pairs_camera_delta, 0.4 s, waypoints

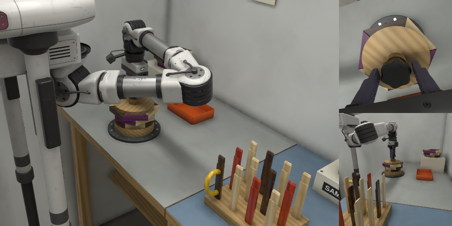R -127 -77 1343, -5 88 47, -56 -42 72, 58. Base. Camera 1587, 5 -88 -47

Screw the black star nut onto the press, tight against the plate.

position x=+1 y=-1 z=+0 rotation rx=+2.9 ry=-45.4 rz=-24.5 | base forward=+0 left=+0 turn_left=+0.0
